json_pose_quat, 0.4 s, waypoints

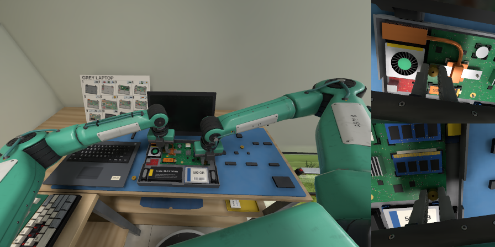R 420 -179 831, 1 -1 -100, -16 -99 0, 17. L 522 -1 840, -1 0 -100, -28 -96 1, 17. Base. Camera 137 -20 1339, 73 -17 -66, -23 -97 0
{"right": {"position": [0.420, -0.179, 0.831], "rotation": [0.003, 0.997, -0.078, 0.005], "gripper": 0.017}, "left": {"position": [0.522, -0.001, 0.840], "rotation": [0.003, 0.990, -0.139, -0.003], "gripper": 0.017}, "base": [0.000, 0.000, 0.000]}

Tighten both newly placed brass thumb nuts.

{"right": {"rotation": [-0.002, 0.845, -0.534, 0.005], "gripper": 0.000}, "left": {"position": [0.521, -0.002, 0.840], "rotation": [0.005, 0.810, -0.586, -0.001], "gripper": 0.000}}
